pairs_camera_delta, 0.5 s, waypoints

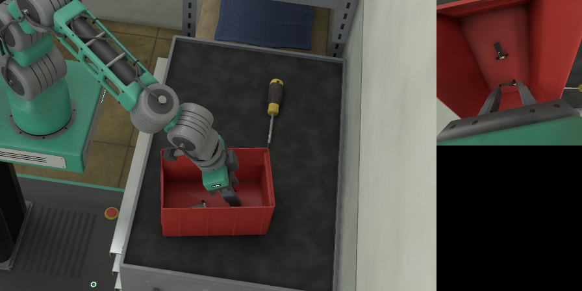R 33 101 1584, 33 52 79, -9 -82 57, 42. Camera 1409, 6 -58 -81

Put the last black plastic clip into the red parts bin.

position x=+0 y=+15 z=+21 rotation rx=-0.6 ry=-3.0 rz=+2.6 grip=+14
